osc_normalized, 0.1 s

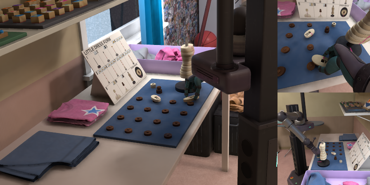R 436 10 31, -27 39 -88, 95 28 -16, 24, tips 15 20 124, 15 74 126, 7 44 69, -10 41 61, -22 40 55. Base. Camera -1131 863 783, 87 -33 -37, -38 -92 -7

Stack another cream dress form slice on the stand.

[-0.003, -0.002, 0.067, -0.002, -0.079, 0.000, 0.81, 0.000, 0.000, 0.000, 0.000, 0.000, 0.000, 0.000, 0.000, 0.000, 0.000, 0.000, 0.000, 0.000, 0.000, 0.000, 0.000, 0.000, 0.000]
